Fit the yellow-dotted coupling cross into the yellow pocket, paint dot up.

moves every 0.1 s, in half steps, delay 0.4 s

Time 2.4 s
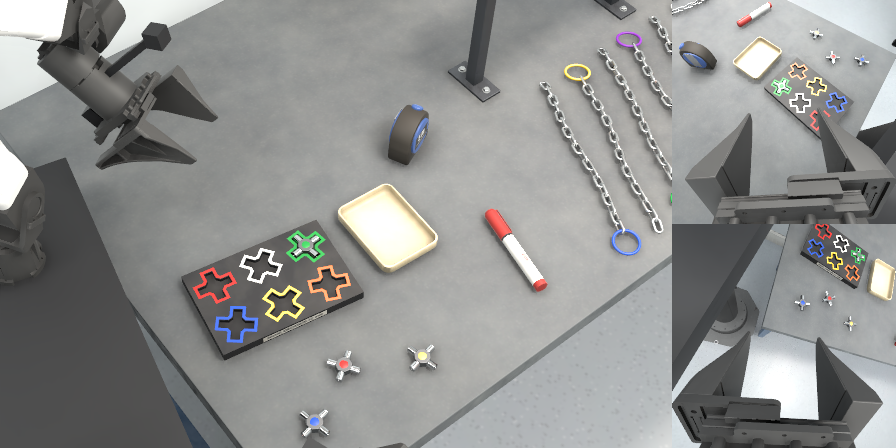C553 R498748360469576557567474570075 L457747469570568477475493403075

hold
L504504499507506499500
L513508497519518498496
L523512494527530496500
L532518489536540497497
L537520488540544496500
L540518489545546495500
L541516490546546494500
L541516487546548494496
L540518489546548494500
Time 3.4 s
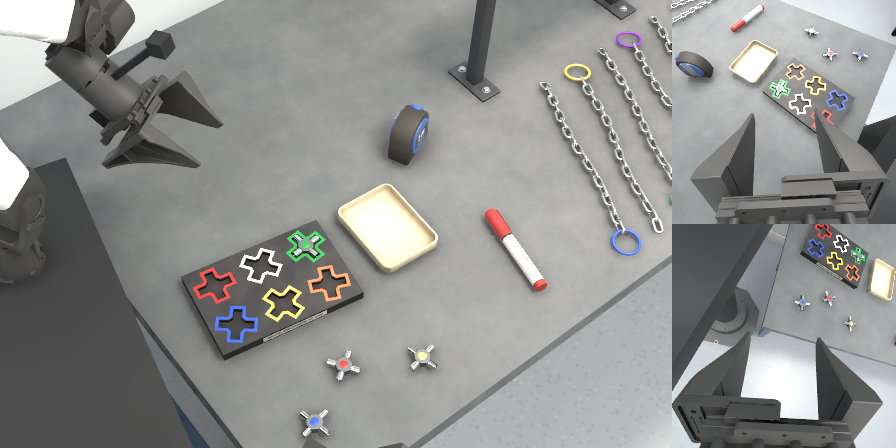C553 R498748360469576557567474570075 L461749466567569473460503408068

L538518487545548492500
L537518488545548492500
L537516488542548492496
L540514489542548492500
L540514489542550489497
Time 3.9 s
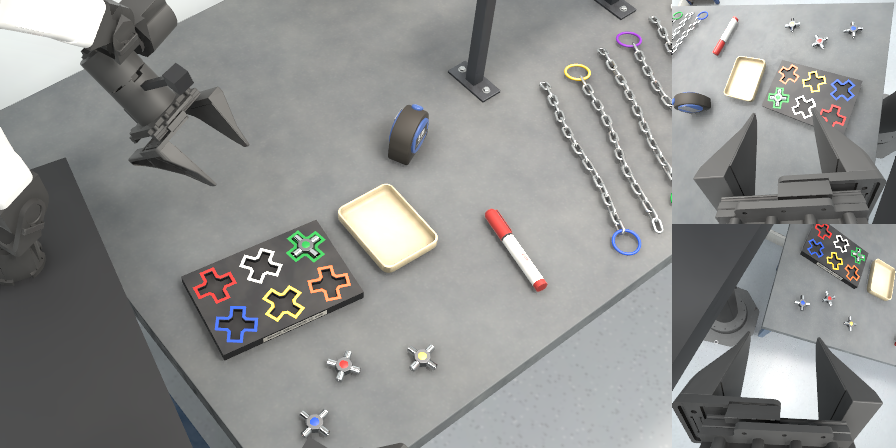C553 R498748360469576557567474570075 L467751461562572470439521423064

L538516487542550489500
L536518487541550487500
L536520487540550489500
L538520487541550487496
L540520489541552487500
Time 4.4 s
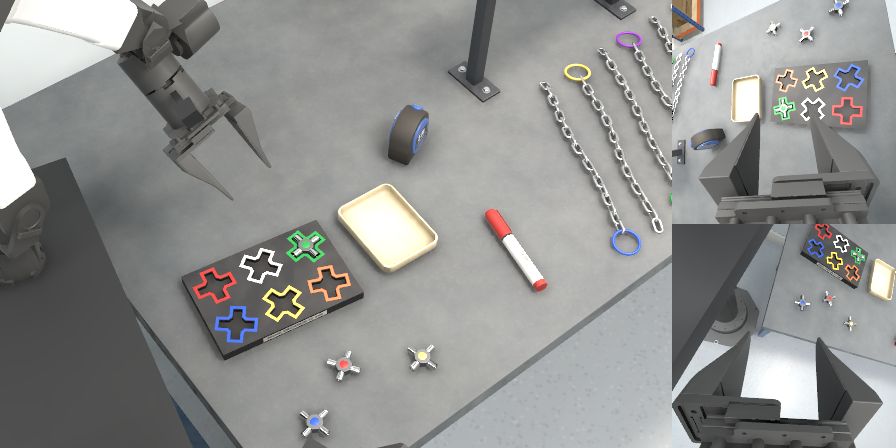C553 R498748360469576557567474570075 L474753457557575468422538449057

L541520487540552486500
L540518489540550486500
L540520489538550487496
L541520487537550486500
L541520487537552486500
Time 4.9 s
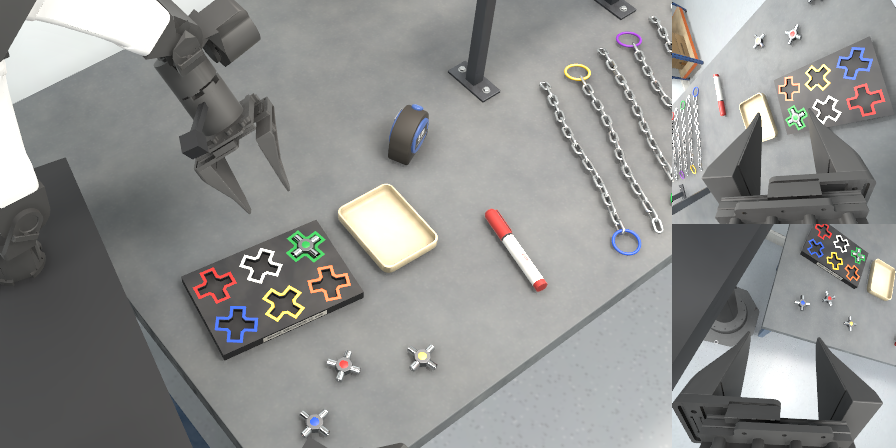C553 R498748360469576557567474570075 L479756452553578467415550482053

L541518487537552483500
L541518487537552483495
L541518487537552483500
L543518486536552484500
L542518485536552484500
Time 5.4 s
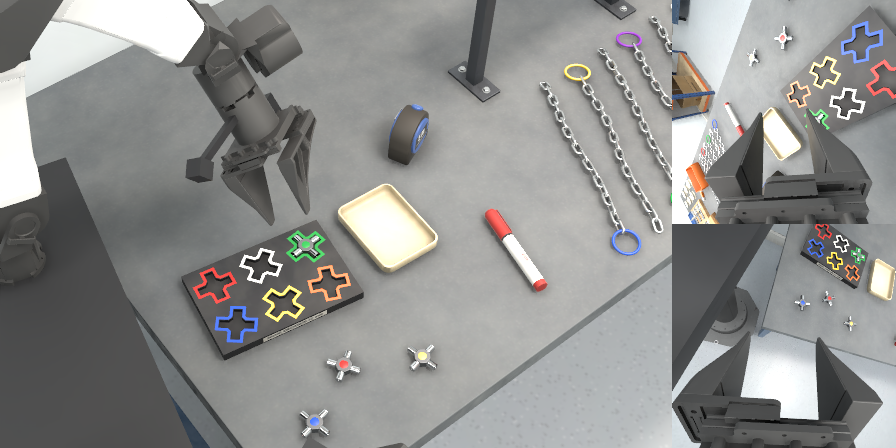C553 R498748360469576557567474570075 L486759447549580466419556516049

L540520483536552484496
L539522484536552484500
L542522485535552482500
L544522488535552482500
L548522487533552481495
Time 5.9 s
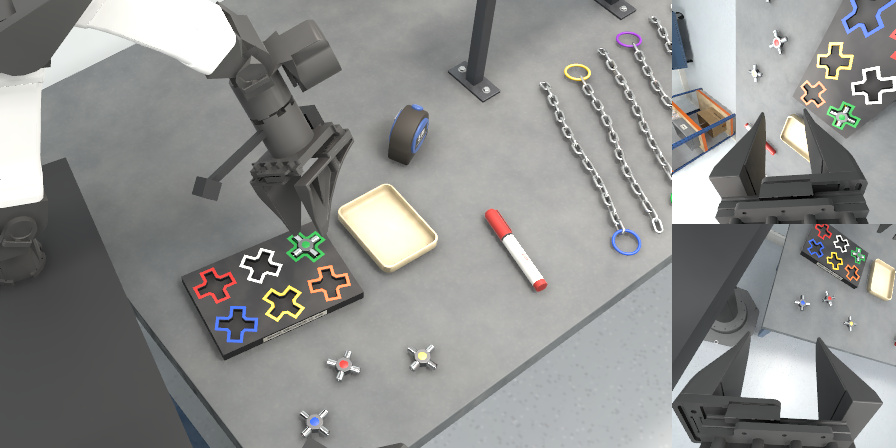C553 R498748360469576557567474570075 L493761442546582467436557552040

L550520485532554479500
L551520484532554479500
L553522483532554479500
L553524483534554478496
L555526482534552478500
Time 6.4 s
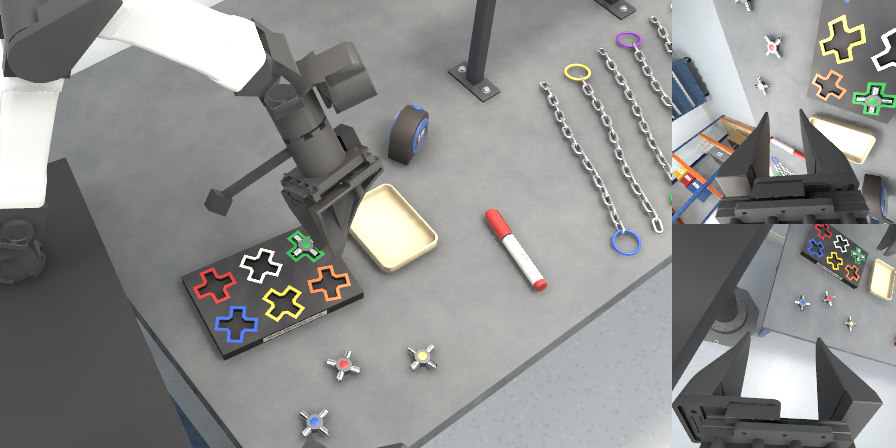C553 R498748360469576557567474570075 L499763438544584467457552574035

L555530482532552476500
L556532480531552478500
L559536478531552478500
L560540475531554478500
L560542472531554478500
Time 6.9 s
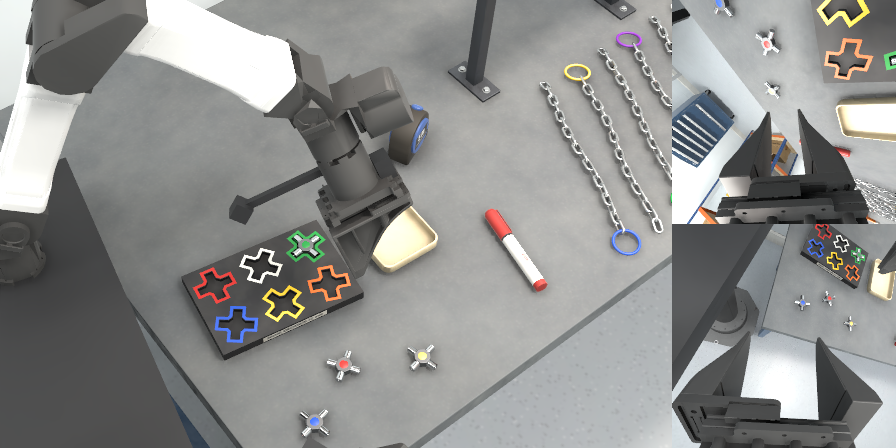C553 R498748360469576557567474570075 L507767432543584467491540591031

L557546469531554478500
L555548466530554476500
L555550463530554476500
L557550462530554476500
L552542469526546479500
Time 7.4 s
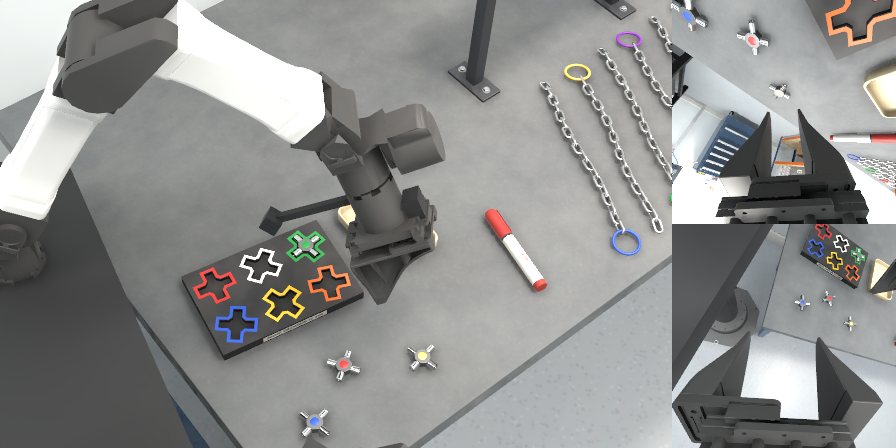C553 R498748360469576557567474570075 L515772427542584467519528594031

L541528480
L529516495513520487500
hold
hold
L523514494509512492500
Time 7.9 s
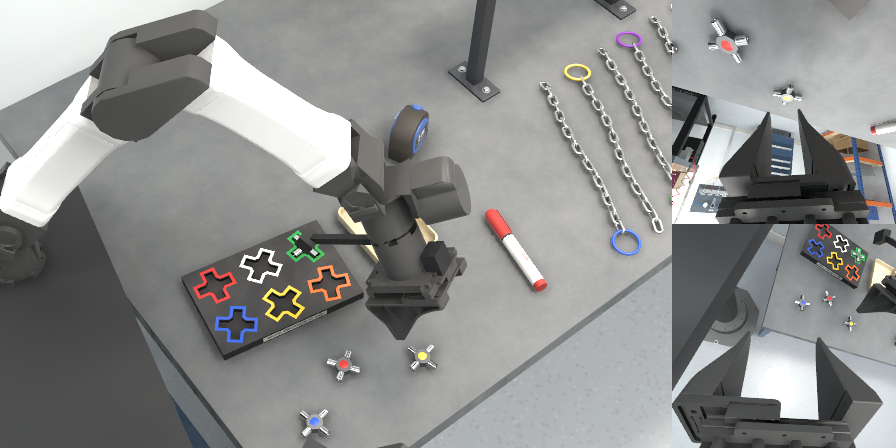C553 R498748360469576557567474570075 L522780420541585466548511587031

L532528479514524489500
L536534474516528487500
hold
hold
L515512496
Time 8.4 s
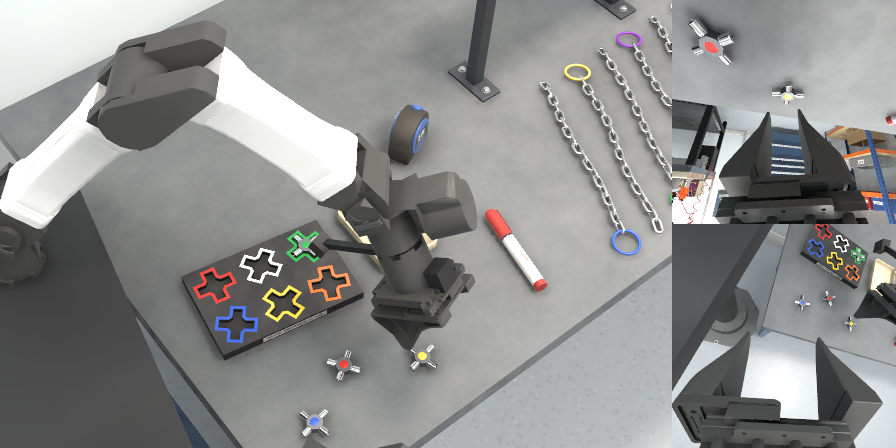C553 R498748360469576557567474570075 L524781419542584466554506584031

hold
L523514497501506492500
L532526489496510485500
L533538486496512485500
L524544486494510489500
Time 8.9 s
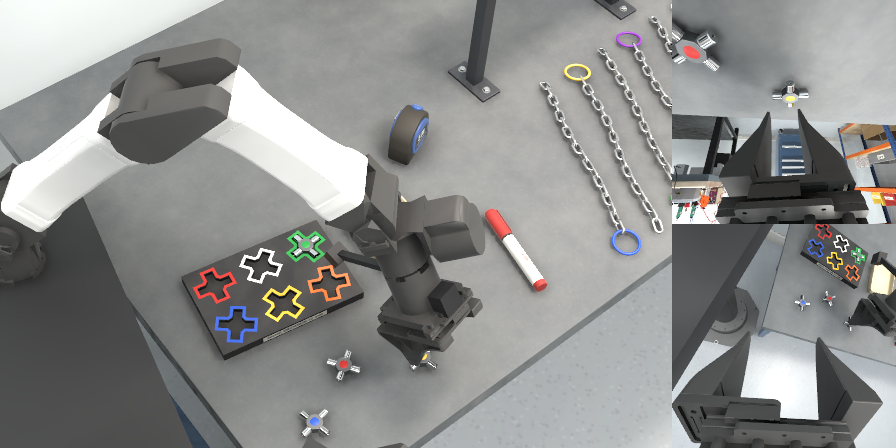C553 R498748360469576557567474570075 L526784415541585466563501578031

L514542489496508495500
L507532492
hold
L505516493
hold
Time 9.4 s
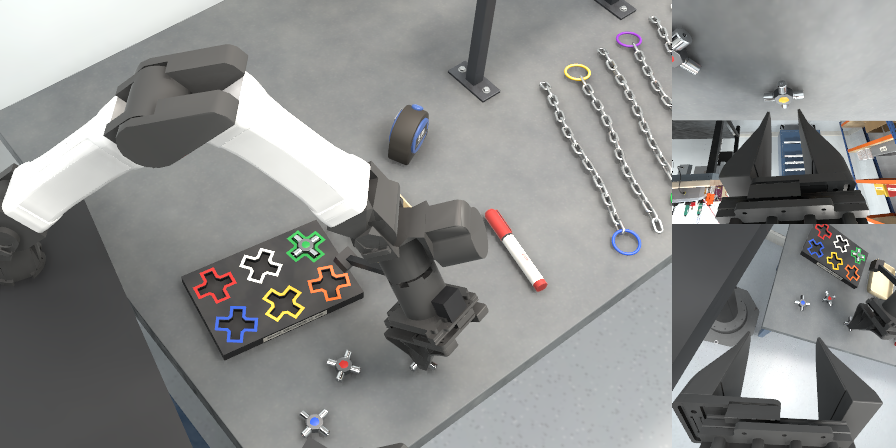C553 R498748360469576557567474570075 L529789415544582464566498575031

hold
L501516494498502501477
hold
hold
hold
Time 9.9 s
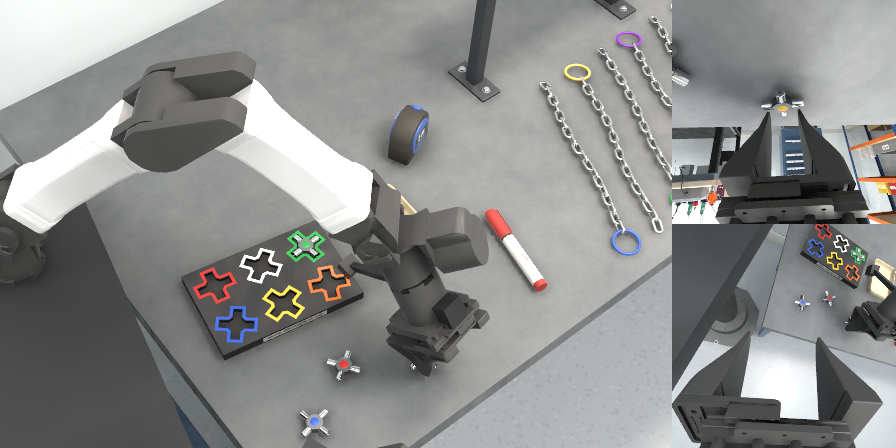C553 R498748360469576557567474570075 L530789414545582463566498575031

L501516494498502501497
hold
hold
hold
L502472509499498498500
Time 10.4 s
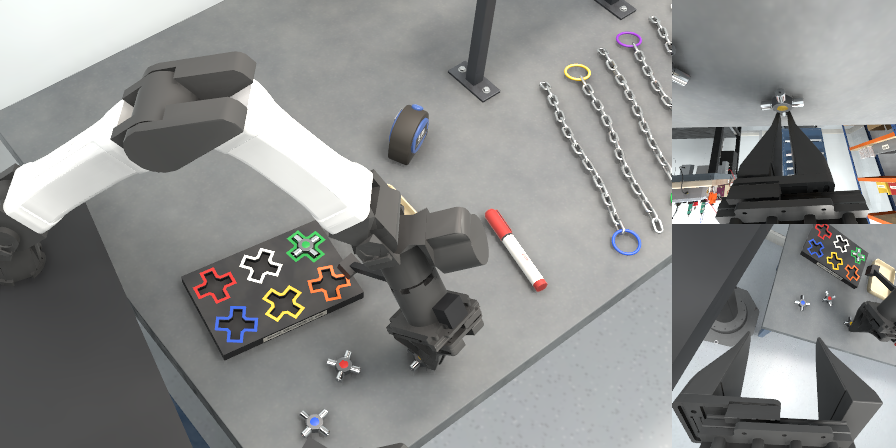C553 R498748360469576557567474570075 L530789414545582463566498575007

L499428521501494494500
L477394532501490494500
L450368537500490490500
L428368548499492483500
L412398553497494480500
L390446558497494484500
L374484557498496488500
L373500553498496491500
L384496550498498488500
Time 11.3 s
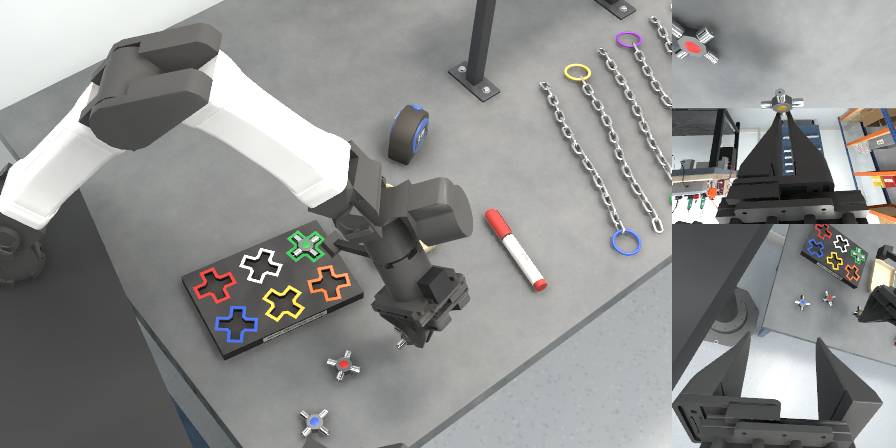C553 R498748360469576557567474570075 L523773419549580465563495577007

L409496543499496486500
L432504534499496483500
L449534520499498496500
L459562507498500507500
L480560501498502510500
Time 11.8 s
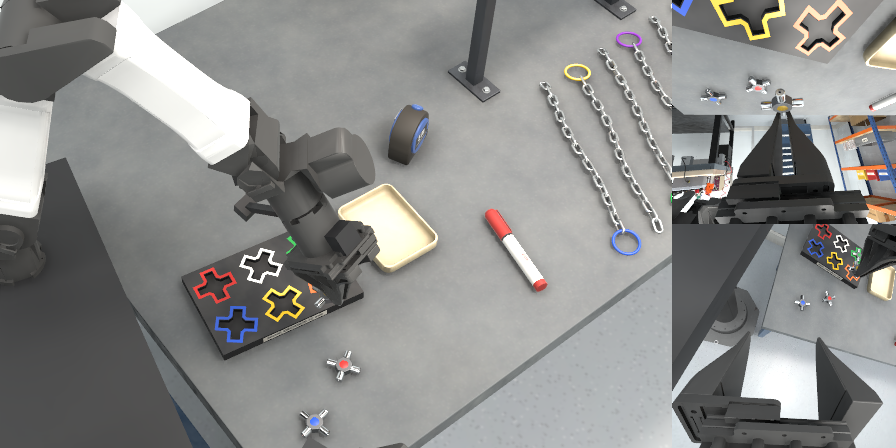C553 R498748360469576557567474570075 L496773430550580468559496581007

L496550498
L499532498
L504516499
L504506499497502497500
hold
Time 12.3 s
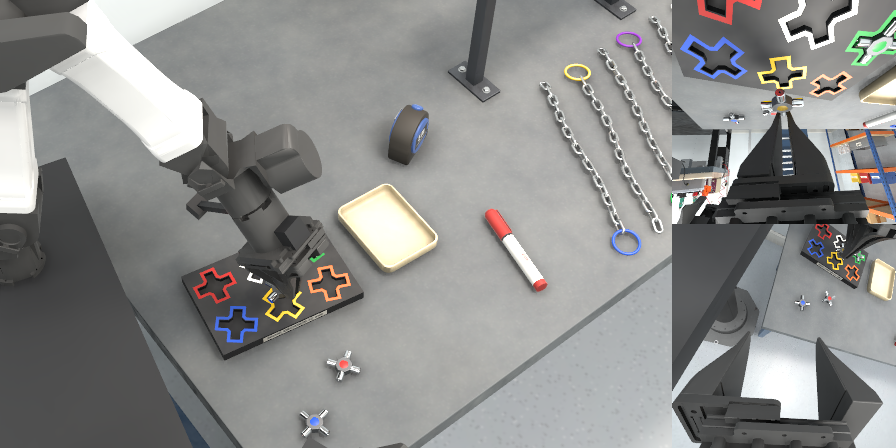C553 R498748360469576557567474570075 L485781434549582469556497582007

L499508498
hold
hold
L502512506500496500500
L507516512504494499500
L507520512504492499500
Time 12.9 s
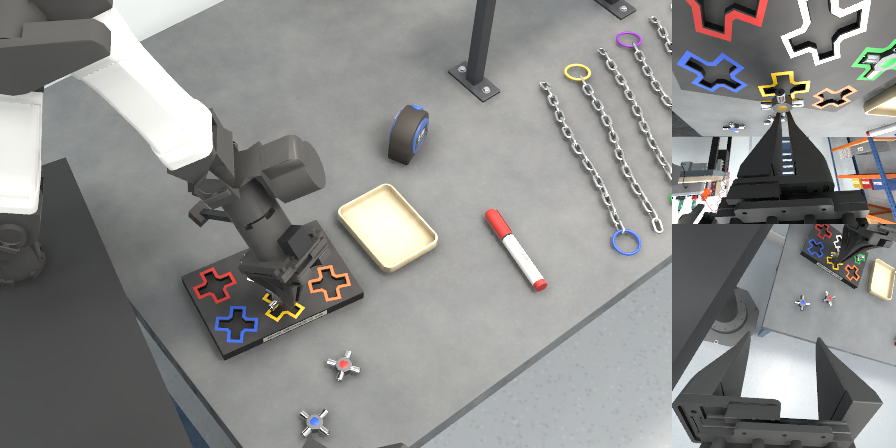C553 R498748360469576557567474570075 L486783434548582469557498582007

L504520512504492502500
L502518509
hold
L502510506
hold
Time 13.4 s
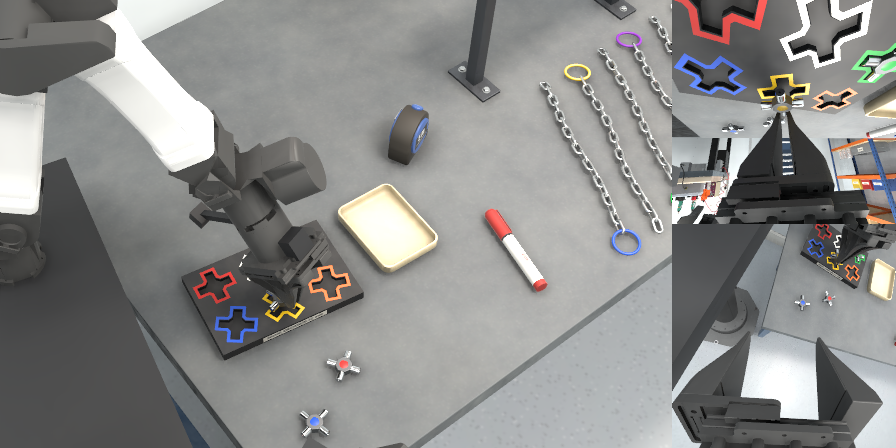C553 R498748360469576557567474570075 L486784434549582470556497583007

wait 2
L504508505500496500500
L507508505499494498500
hold
L504508505
L498512504500496503500
L493520503
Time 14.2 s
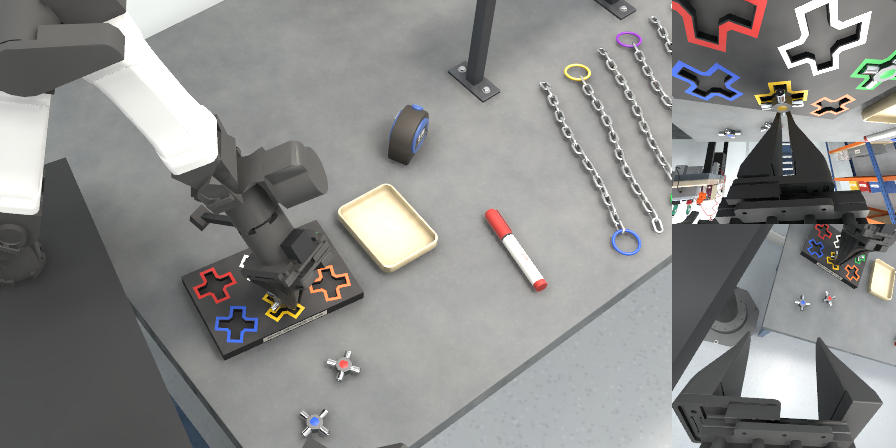C553 R498748360469576557567474570075 L486786434549582471555497584007

L490524503501496507500
L491524505
hold
L493516503
hold
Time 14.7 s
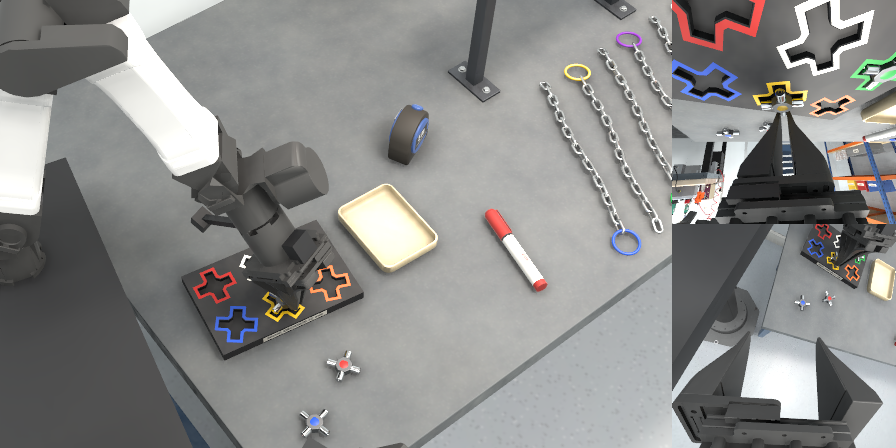C553 R498748360469576557567474570075 L486787434548583471554498584007

hold
L497508505501498502504
L498502507501498502505
L494502505
L493498503
L504468505499500496500
L509434508497500487521
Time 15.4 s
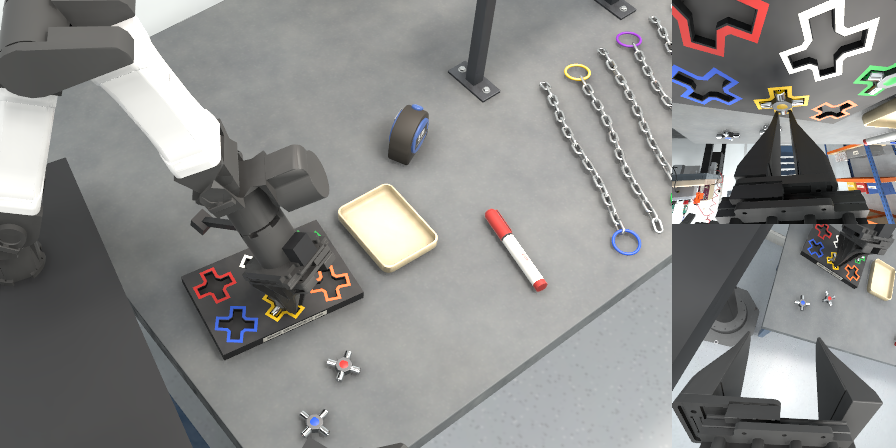C553 R498748360469576557567474570075 L487787434549582471554498584012

L482412509489506486500
L445402511479512484521
L413416513476516486500
L392442515475514492521
L401460518479510493500
L425466522485504491500
L452476513
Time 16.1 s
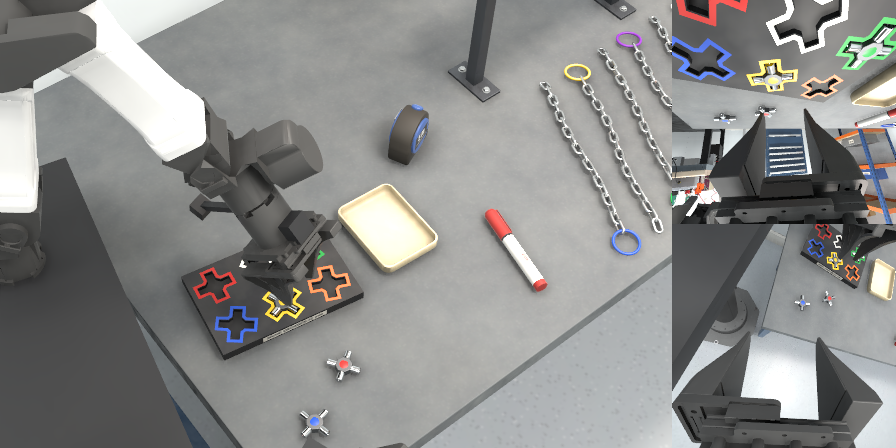C553 R498748360469576557567474570075 L487774438557576469553495584054

L470486501493504495500
L480498491
hold
hold
hold
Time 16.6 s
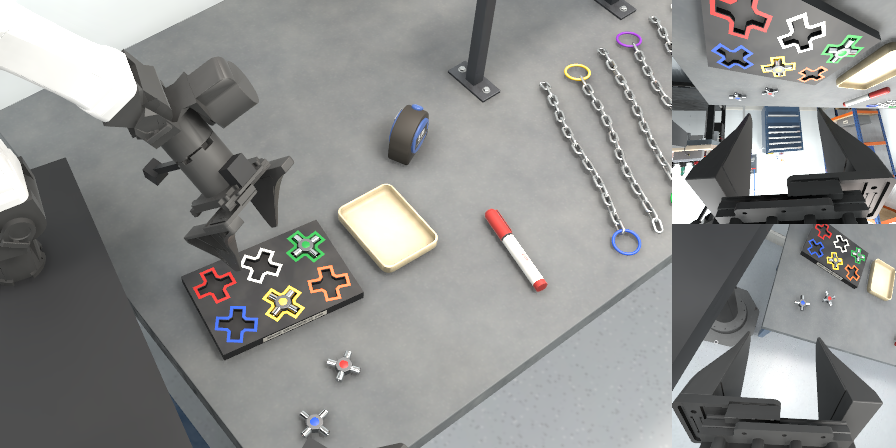C553 R498748360469576557567474570075 L474765445563569464552497585075

hold
hold
hold
hold
hold
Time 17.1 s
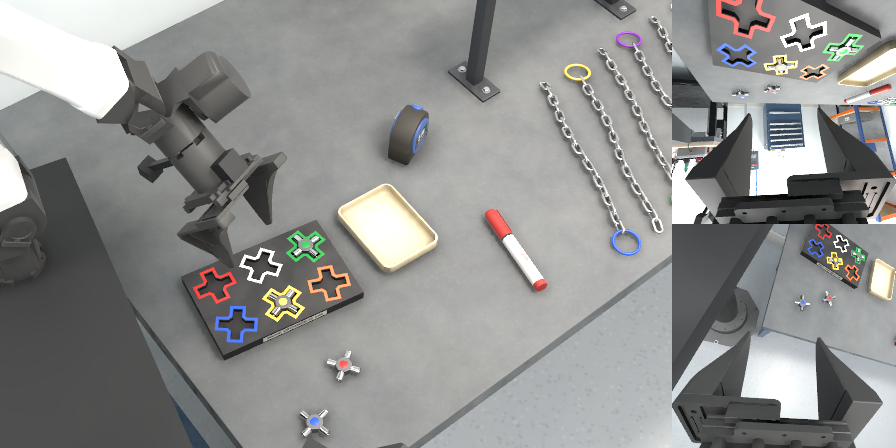C553 R498748360469576557567474570075 L473765444562569462554498584075

hold
hold
hold
hold
hold
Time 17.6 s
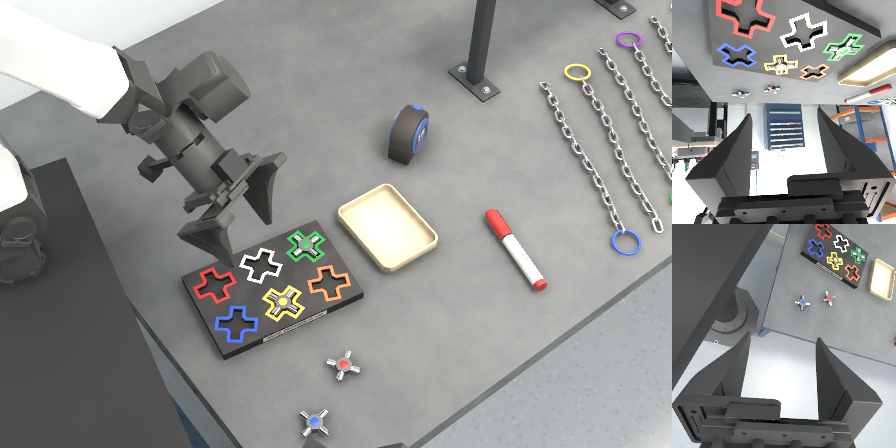C553 R498748360469576557567474570075 L473765444562569462554498584075

done
